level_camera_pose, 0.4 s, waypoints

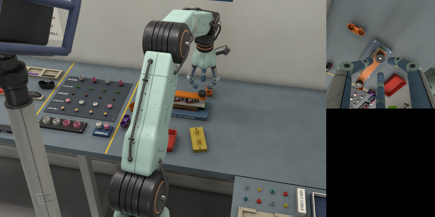R 128 857 1144, 0 100 0, -12 0 -99, 40, tips 0 -28 147, 24 14 146, -24 14 147. Base. Camera 1002, -1 65 76, 100 2 0
R532714536500600500488500401040t500500500i500500500m500500500 B500500500

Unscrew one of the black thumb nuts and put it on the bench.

R532725536500600500488500401040t500500499i500501500m500500499
